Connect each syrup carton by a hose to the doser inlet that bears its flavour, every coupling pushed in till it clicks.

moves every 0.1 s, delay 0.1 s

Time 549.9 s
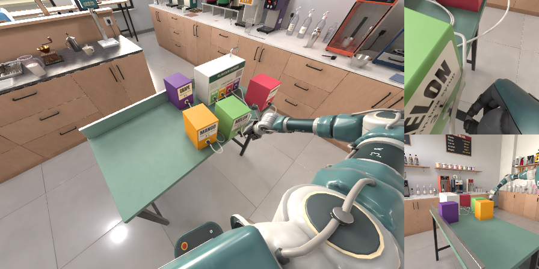C553 R559661373440579508569547555000t514542623i516558626m506545563r490542556l478542551e606562299

R485497520
R483496523502497501500
R482496524
R482496524502497502500
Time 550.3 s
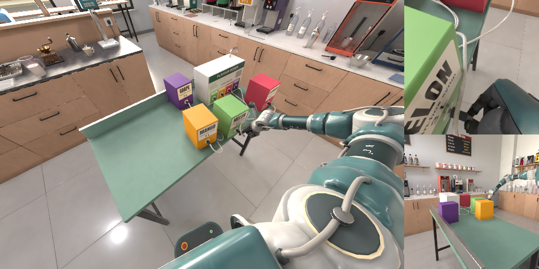C553 R557662378440580506568547556000t513542623i516558626m506545563r490542556l478542551e603563303

R482496523
R482496523503497502500
R481496522
R481496521
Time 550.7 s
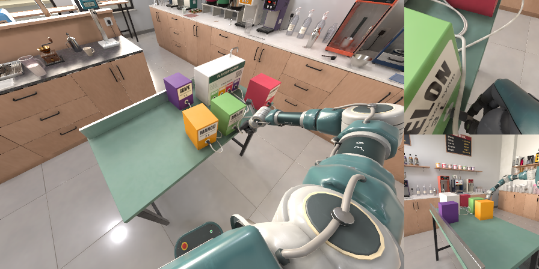C553 R555662384440580505567547558000t513542622i516558626m506545563r490542556l478542551e600565307

R484496516502498502500
hold
hold
hold
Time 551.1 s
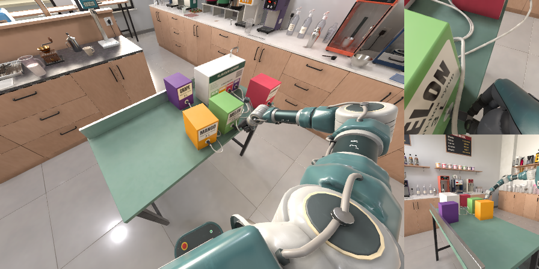C553 R553662387439579505566547558000t513542622i516558627m506545563r490542556l478542551e598566309

hold
hold
hold
R492496503
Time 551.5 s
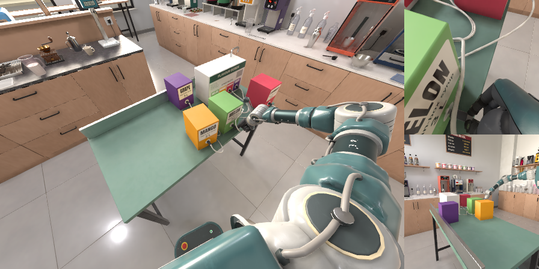C553 R553661387439579505566547559000t513542622i516558627m506545563r490542556l478542551e598566309

hold
hold
hold
hold
hold
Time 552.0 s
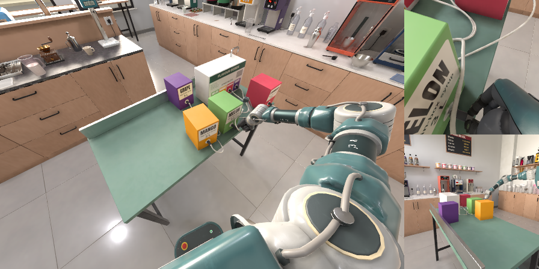C553 R552661387439579505566547559000t513542622i516558627m506545563r490542556l478542551e598566309

hold
hold
R492497503
R488497506
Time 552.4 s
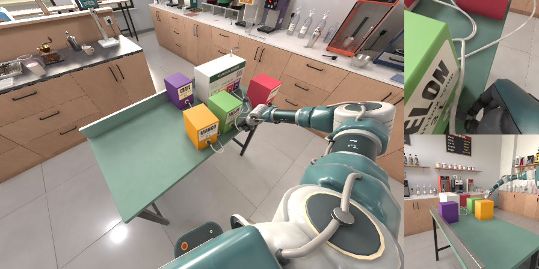C553 R552661387439579505566547559000t513542622i516558626m506545563r490542556l478542551e598566309

R484497509
R481496511
R478496514
R475496517
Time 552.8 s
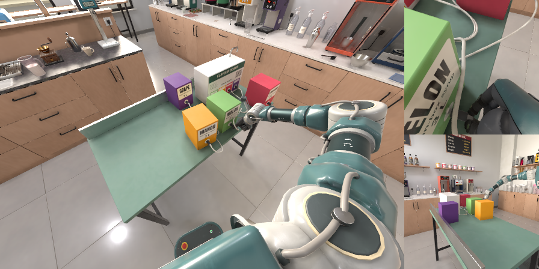C553 R549662390440580505567547558000t513543622i516558627m506545563r490542556l478542551e595567312

R473495520
R472495521e483502515
R473496521
R476496520
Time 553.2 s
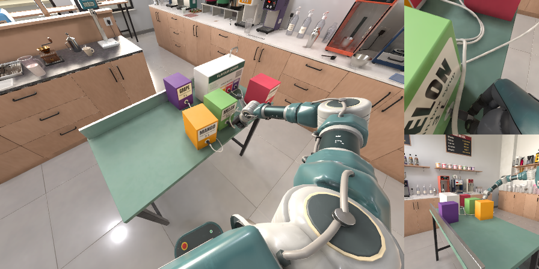C553 R544662395440580505567547558000t512543622i516558627m506545563r490542556l478542551e590568316

R478495518
R479495518
R479495517
R481496515
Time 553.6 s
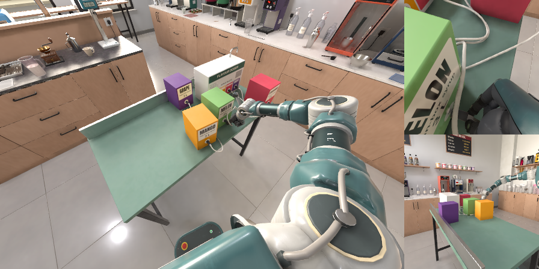C553 R541662399440580505567547558000t512543622i516558626m506545563r490542556l478542551e586569319

hold
R485495508
hold
hold
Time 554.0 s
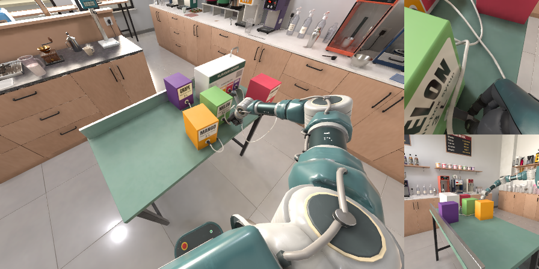C553 R539662400439579505566547558000t513543622i516558626m506545563r490542556l478542551e585569320

hold
hold
hold
R494496502501499501500
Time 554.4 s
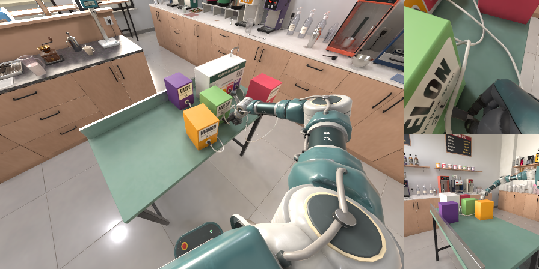C553 R539662401439579505566547559000t513543622i516558626m506544563r490542556l478542551e584569320

hold
hold
R492496503501501501500
R489496504501503501500
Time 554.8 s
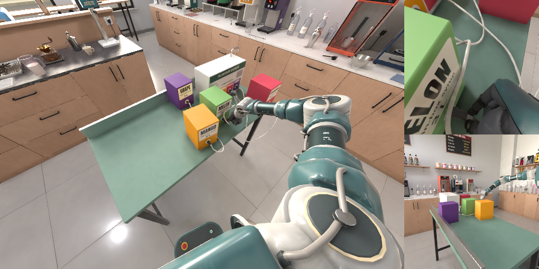C553 R538662401439579505566547558000t513543622i516558626m506544563r490542556l478542551e584569320

R486495505502503501500
R485495507502503501500
R484495508
R483495510502502502500
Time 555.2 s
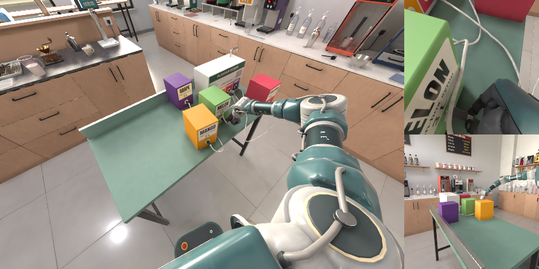C553 R536662402440580508570547555000t512543622i516558626m506544563r490542556l478542551e582570321

R483495511502501502500
R483495511
R485495510
hold
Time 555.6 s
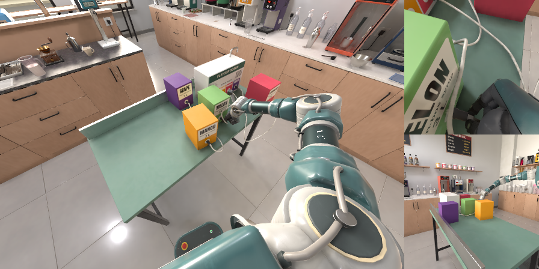C553 R535662404441580509571546553000t512544622i516558626m506544563r490542556l478542551e580570323

hold
hold
hold
hold
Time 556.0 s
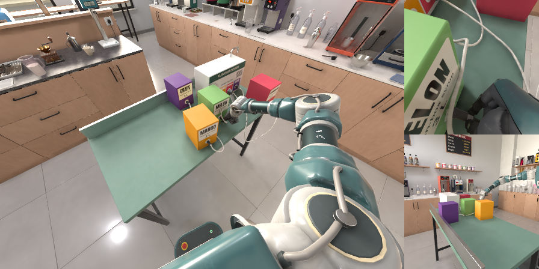C553 R534662404440580510571547553000t512543622i516558626m506544563r490542556l478542551e580570323

hold
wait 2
R491495505
R488495507
R485495510
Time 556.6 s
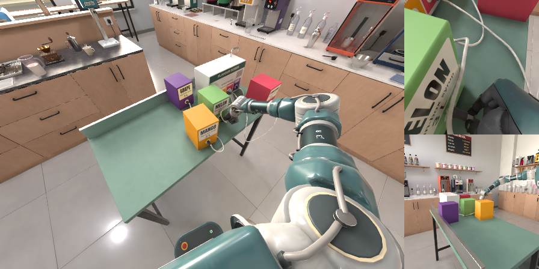C553 R534662404440580510571547553000t512543622i516558626m506544563r490542556l478542551e580570323

R485495510
hold
hold
hold
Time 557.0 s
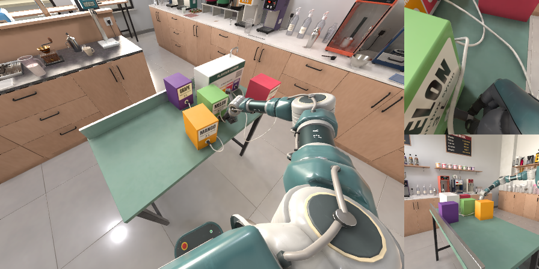C553 R532662406440580509571547553000t512543622i516558626m506544563r490542556l478542551e578571325

hold
hold
hold
R487494509
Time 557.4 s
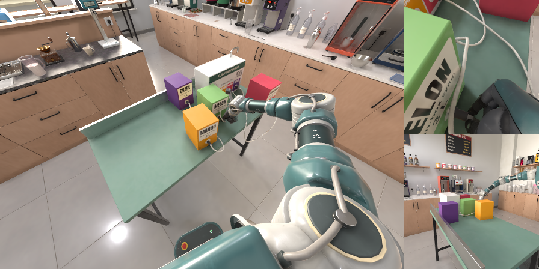C553 R532662406440580509571547553000t512543622i516558626m506544563r490542556l478542551e578571324

R484494511
R484494511502499502500
hold
hold
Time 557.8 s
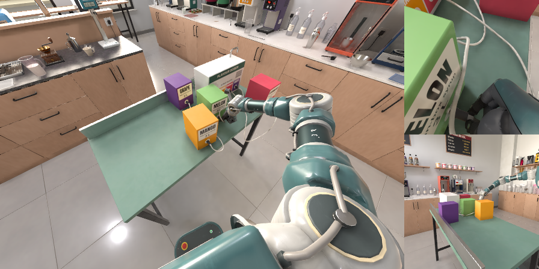C553 R531662406441580509571547552000t512543622i516558626m506544563r490542556l478542551e576571326

hold
R485494510
R485494509
R485493509
hold
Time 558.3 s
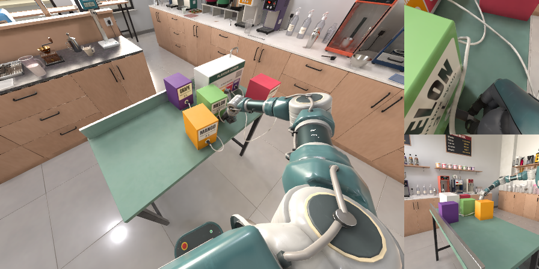C553 R531662406441580509571547552000t512543622i516558626m506544563r490542556l478542551e576571326

hold
hold
R486494510503504502500
R486494510503509502500
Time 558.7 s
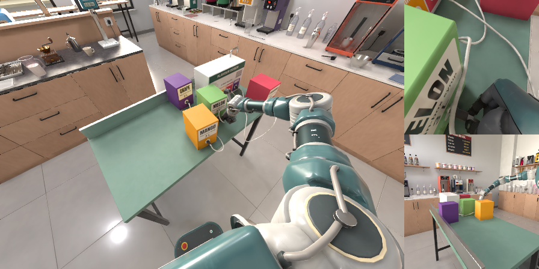C553 R530662406441580509571547552000t512543622i516558626m506544563r490542556l478542551e576571326

R486494510503511502500
R486494510503510502500
R487494510
hold
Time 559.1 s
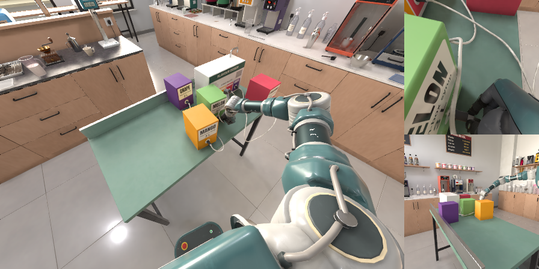C553 R530662406443580518579546541000t511544622i516558626m506544563r490542556l478542551e575571326

hold
R495497504
R501499499502500502500t509530483i509459476m500501499r500501500
R502499498502504502500t507521490i507469484m500500502r500500502l500499501
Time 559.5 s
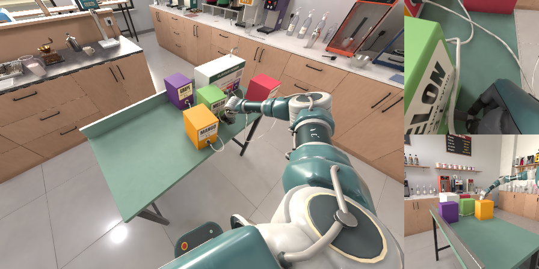C553 R530662405443580520579546540000t512544622i516558626m506545563r490542556l478542551e576571325

R501499497501507501500t504503499i502488495m500497504r500498506l501498505
R499498498501509501500t503489502i499505499m500499509r500498505l501498508
R498496497501509500500t504487502i499509500m500500508r500498507l501498507
R499497498501506500500t504487502i499510500m500501506
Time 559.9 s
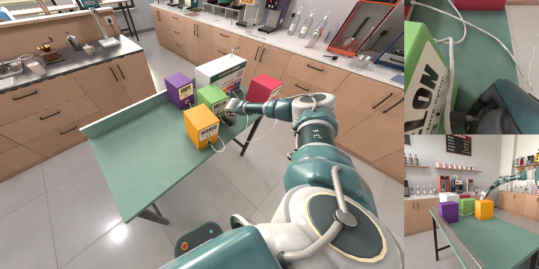C553 R532662403444579526582547532000t513539623i516557625m507543569r490541561l479540556e579571323

Ri499507501r500500504l500500502
Rt500498501i499503501m500500502l500500501
R500499498t500501500i500499500
Rt499502500
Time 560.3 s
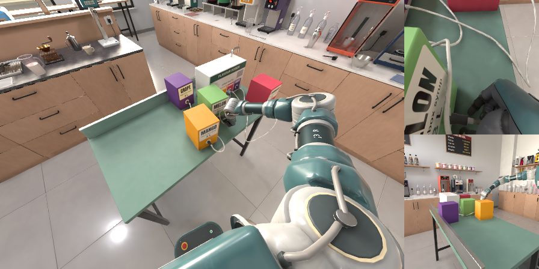C553 R532662403445579529583547529011t516529625i515566626m507544574r490540566l479539559e579571323

hold
Ri500499500
R500499498
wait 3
R500498496
R501497494501500500500t500503500i500498500
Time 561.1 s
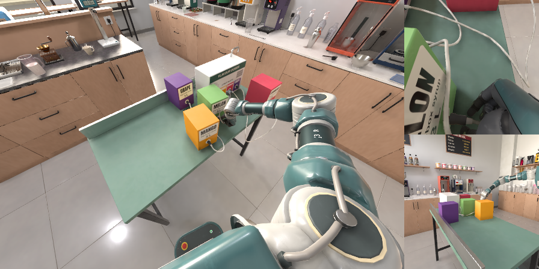C553 R532662403445579528583547529008t515530624i515563625m507544575r490540566l479539560e579570323

Rt500505500i500496500
Rt500505500i500496500
Rt500505500i501495500
Rt500505500i501495500
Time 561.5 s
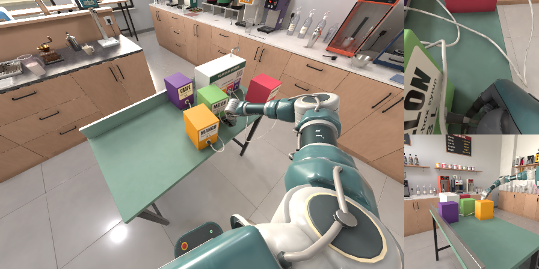C553 R532661402445579529583547530002t515535624i516560625m507544575r490540566l479539560e580570323

Rt500505500i501495500
R500499498t500501500i500498500
Rt501514495i502486495m500500498r500500499l500500499
Rt503527489i505473488m500500497r500500497l500500497
Rt505534483i507466482l501500497
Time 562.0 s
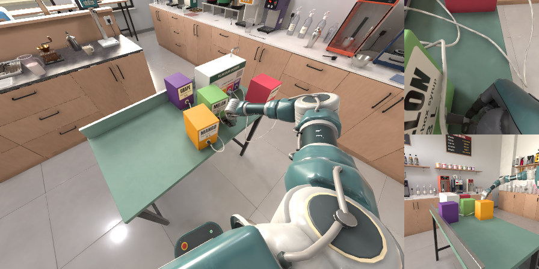C553 R533661402445579529583547530000t515537625i516557626m507544574r490540566l479539560e580570323

Rm500500497r500500497
Rt504533484m500500497r500500497l501501497
Rm500500497
Rm500500497r500500497
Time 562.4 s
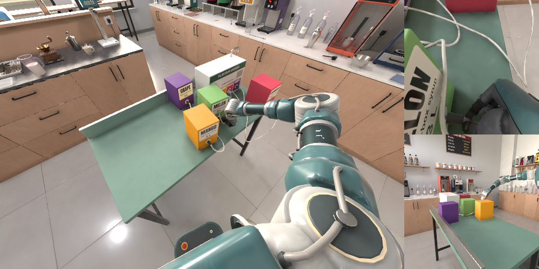C553 R533661402445579529583547530000t515539624i516556626m507544570r490540562l479539556e580570323

Rm500500497r500500497l500500498
hold
Rm500500497r500501497l500500498
R499499499
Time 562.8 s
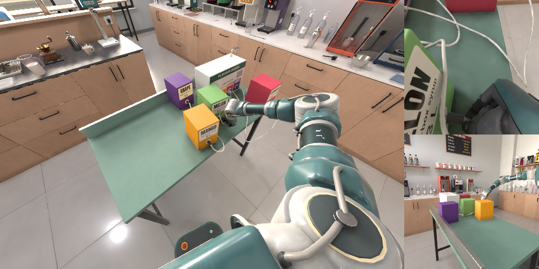C553 R533661402445579529583547530000t515539624i516556626m507544567r490540559l479540553e580570323

R499499500
Rm500501498r499501499l500501499
hold
hold
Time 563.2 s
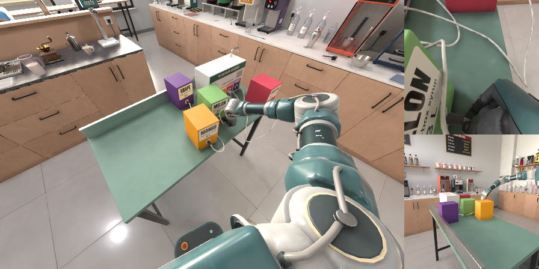C553 R533661402445579529583547530000t515539624i516556626m507544565r490541557l479540552e580570323

R499500499t504529486i506471485r500501500
R498501499t502515493i503483492m500498503r500500502l501499502
R498502499499500500500t501499499i501499499m500497506r500499506l501498506e496499502
R498502498t500493500i499505500m500499506l500499505e496499503
R498501498t500493500i499506500l500499503
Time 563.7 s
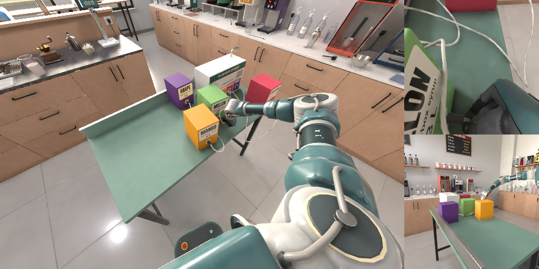C553 R532662402445579529583547530000t515538624i516557625m507543566r490541559l479540554e579570323

Rt501494500m500500502r500500502l500500502
Rt501498500i500502500m499500502r500500502
R500499498t500503500i500497500m499500504r500499504l500500503
Rt500505500i501495500
